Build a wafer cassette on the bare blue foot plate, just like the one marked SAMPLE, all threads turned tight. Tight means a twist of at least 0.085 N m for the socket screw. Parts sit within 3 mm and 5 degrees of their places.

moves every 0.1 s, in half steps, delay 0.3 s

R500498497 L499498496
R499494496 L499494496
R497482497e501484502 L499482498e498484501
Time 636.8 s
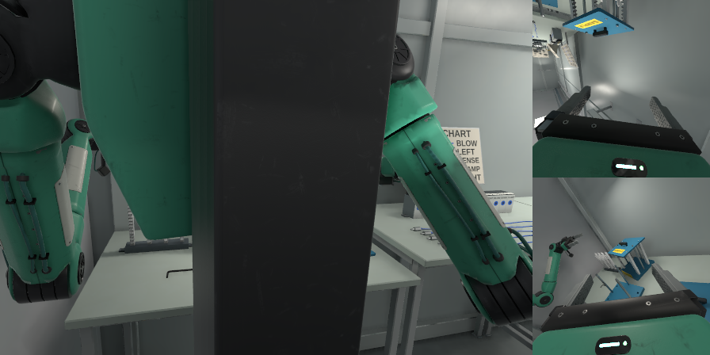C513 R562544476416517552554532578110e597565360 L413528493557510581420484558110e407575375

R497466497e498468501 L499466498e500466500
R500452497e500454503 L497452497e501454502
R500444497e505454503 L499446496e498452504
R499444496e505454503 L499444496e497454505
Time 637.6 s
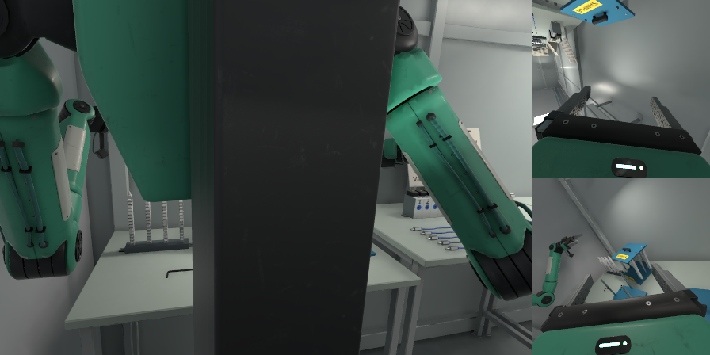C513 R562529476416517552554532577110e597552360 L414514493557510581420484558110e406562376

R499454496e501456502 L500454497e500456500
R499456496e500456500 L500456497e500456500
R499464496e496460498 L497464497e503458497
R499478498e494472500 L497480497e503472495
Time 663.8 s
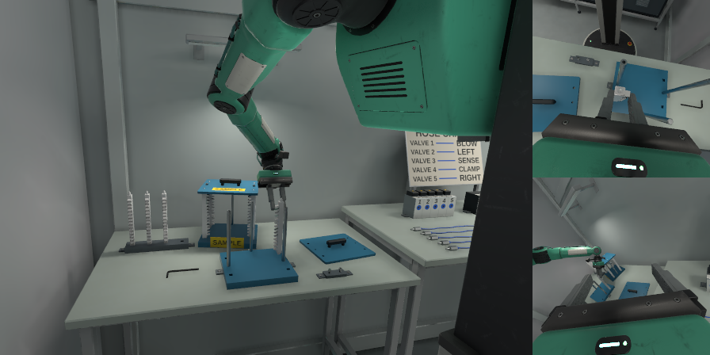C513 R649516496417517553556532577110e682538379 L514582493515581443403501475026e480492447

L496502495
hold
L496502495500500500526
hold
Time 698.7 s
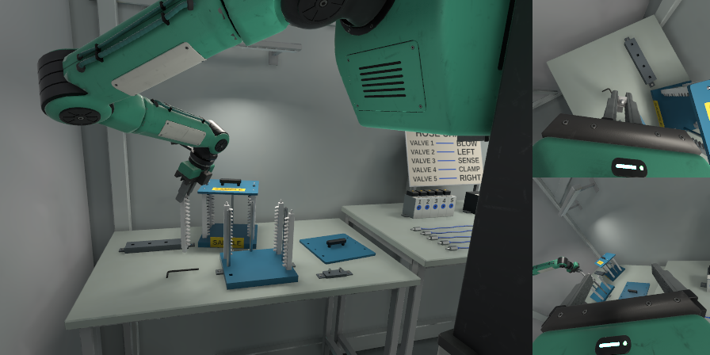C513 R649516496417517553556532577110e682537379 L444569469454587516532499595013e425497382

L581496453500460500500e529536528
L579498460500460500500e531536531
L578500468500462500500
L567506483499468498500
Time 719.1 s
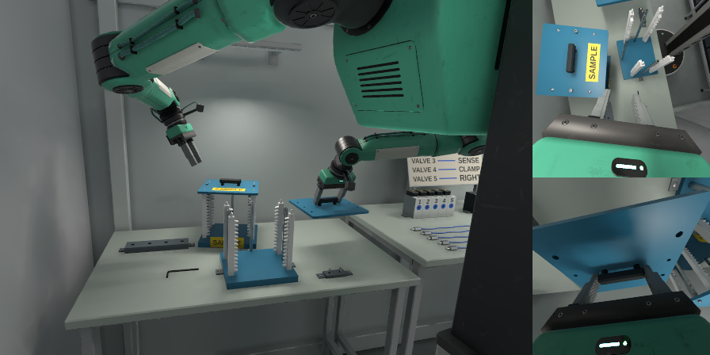C513 R555574509486588545405501467080e655515485 L447547499547588496490500400040e431482410

R430446457e418506512
R415470449500502500500e403516503
R408486444501504502500e394520495
R406494441e390520488
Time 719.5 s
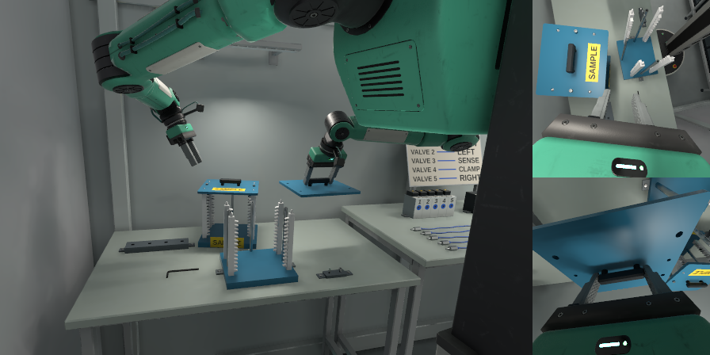C513 R543559502486589544405500470080e642514489 L447547499547588496490500400040e431482410

R404496440501502502500e389516481
R404498440500502500500e391512474
R406502441498504501500e392510468
R411504444e401508466
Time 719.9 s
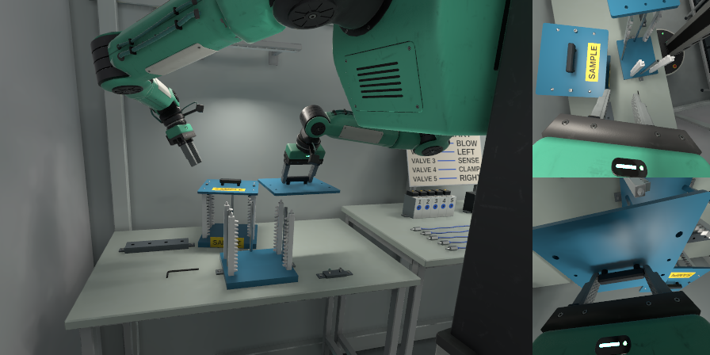C513 R523558491487588545404501472080e620518486 L446547499547588496490500400040e431482410

R419508448501502502500e412506464
R437510456501502502500e430502467
R456512469
R479512484
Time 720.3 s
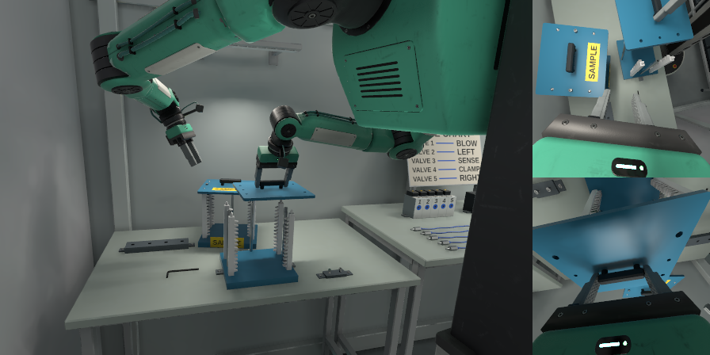C513 R503560480488588545403500474080e599520479 L446547499547588496490500400040e431482410

R495510494
R503506497
hold
R503498497
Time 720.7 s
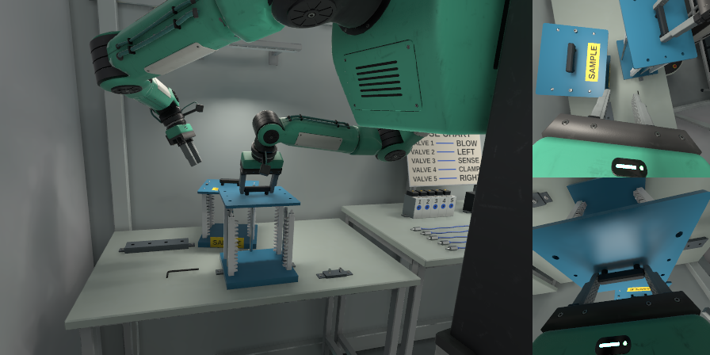C513 R496564476488588546403500475080e592521475 L446547499547588496490500400040e431482410

hold
hold
hold
hold
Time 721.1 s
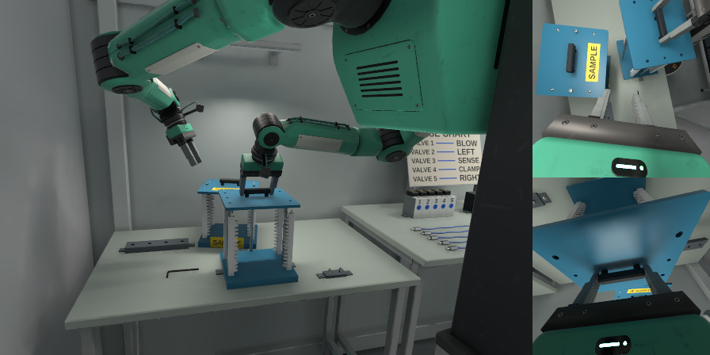C513 R497564476488588546403500475080e592522475 L446547499547588496490500400040e431482410

hold
hold
R504494499
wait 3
R504498499
R506500498
R507504499500502500500
R509508498502502499500
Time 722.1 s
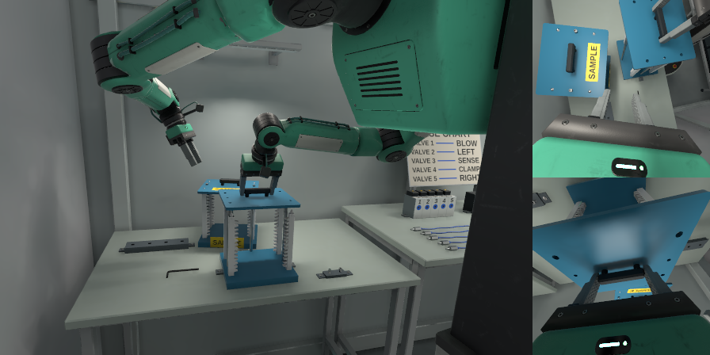C513 R497564476488588546403500475080e593522475 L446547499547588496490500400040e431482410

R510510499
R509510498
R507508499
R504508499
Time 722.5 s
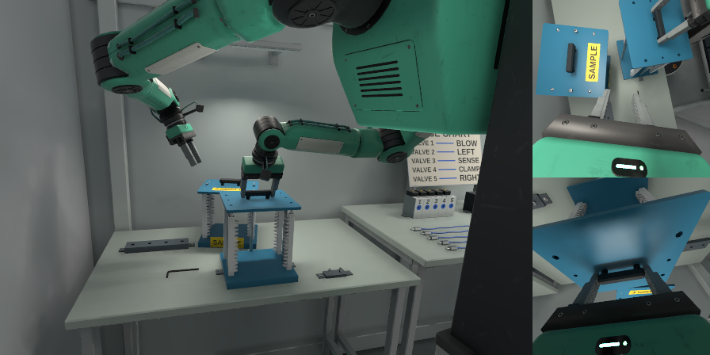C513 R498567476489588546403501476080e593523474 L446547499547588496490500400040e431482410

R503506497
R503506497
R503506497
R504506499
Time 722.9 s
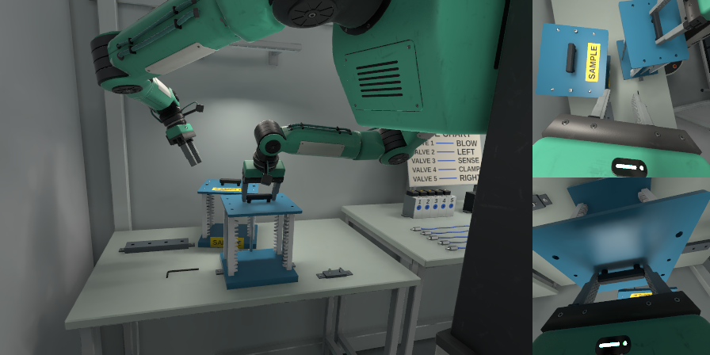C513 R498570476489588546403501476080e594524473 L446547499547588496490500400040e431482410

R504504499
R504502499
R503500497
hold
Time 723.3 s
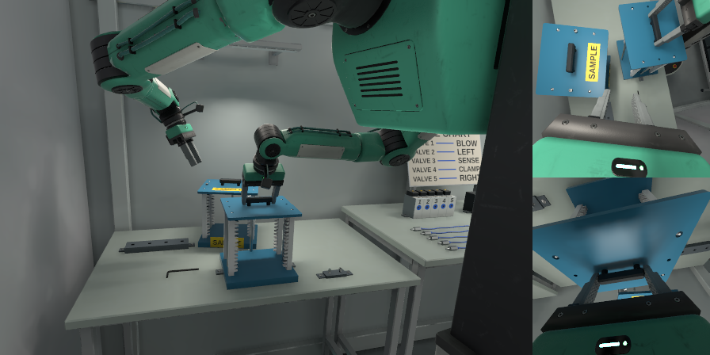C513 R498572476489588546403501476080e594524473 L446547499547588496490500400040e431482410

hold
hold
hold
R502498499
hold
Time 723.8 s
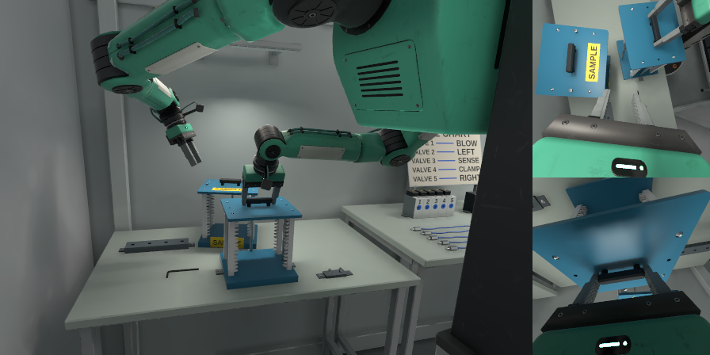C513 R498572476489588546403501476080e594524473 L446547499547588496490500400040e431482410

hold
R500498497
hold
hold
R502498499
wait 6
R502500499500502500530
hold
R502500499500500500500
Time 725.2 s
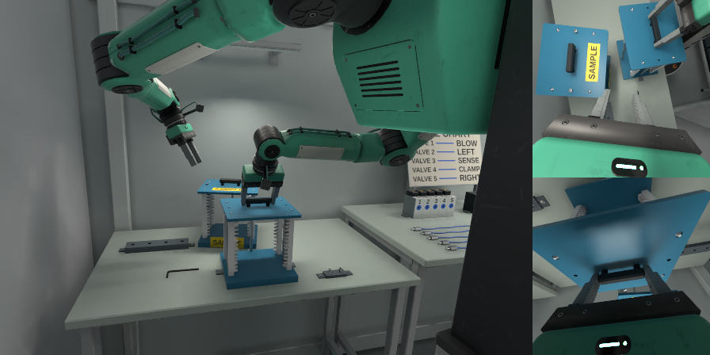C513 R498572476489588546403501476080e594524473 L446547499547588496490500400040e431482410

hold
R504492499
R505480496e495490510
R512468495500498500500
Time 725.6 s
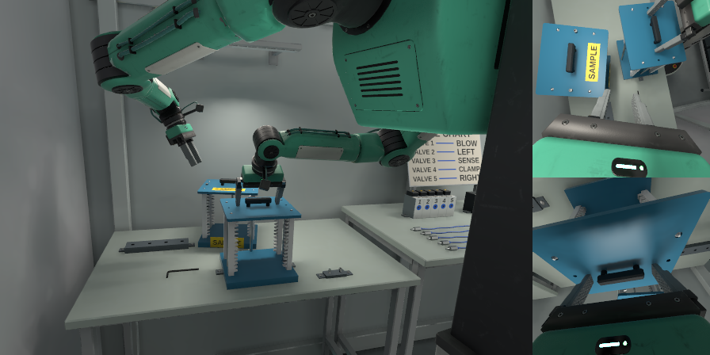C513 R498572476489588546403501476110e593524472 L446547499547588496490500400040e431482410

R523462493497494500500
R545468491493488498500
R570480490492480496500
R592496491488474495500e589498534
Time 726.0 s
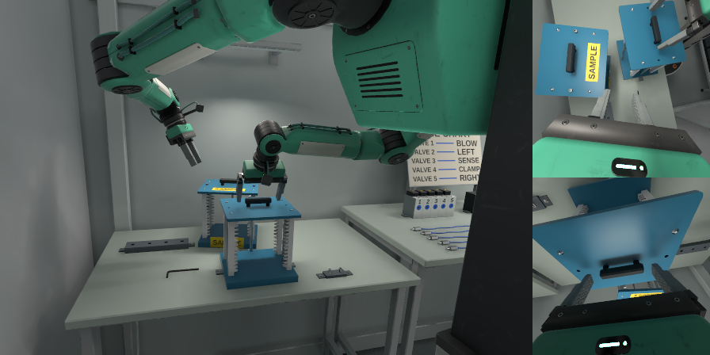C513 R500567475488588545403501474110e595523475 L446547499547588496490500400040e431482410

R607508490485468494500e608494535
R614516490485466492500e617492530
R616518488485466492500e617488524
R613520488484466490460e616480520
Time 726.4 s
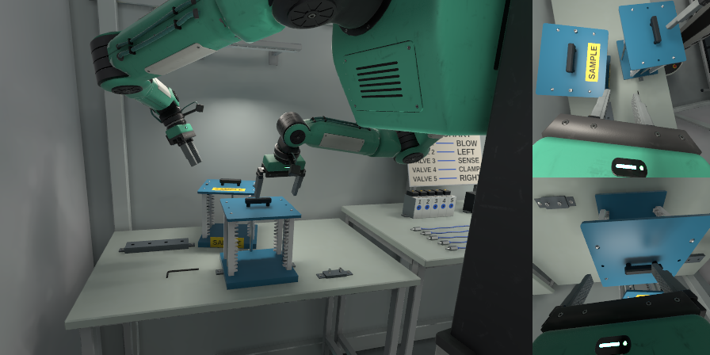C513 R517565473484592535410501457110e613523482 L447547499547588496490500400040e431482410

R610520488485466489460e609474515
R600532488487466488460e596476508
R584550491487466488460e576482504
R556572492487466488461e541492499
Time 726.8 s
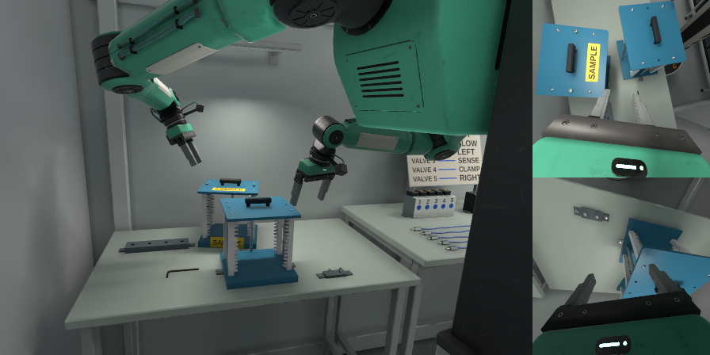C513 R540569471484596521423501436078e637519486 L446547499547588496490500400040e431481410

R530592495488466486500
R513604494490466485500
R506610495490466485500
R503604495492470488500
